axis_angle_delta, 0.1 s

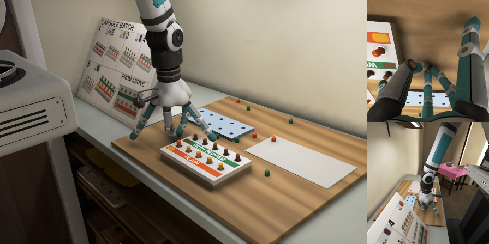R 486 129 27, 0 0 -100, 76 64 0, 8, tips 0 -11 146, 102 -33 138, 7 10 147, -7 10 146, -106 -35 136. Base. Camera 2 -589 451, 53 74 -41, 79 -61 -8

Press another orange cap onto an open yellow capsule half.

position: -0.1 -0.1 1.0; rotation: -0.83 0.51 0.21 0.2; gripper: 0.0; thumb: 0.0 0.8 -0.4; index: -0.2 0.1 0.1; middle: -0.5 -0.6 -0.4; ring: 0.4 -0.6 -0.4; little: 0.4 0.1 0.3
base: 0.0 0.0 0.0
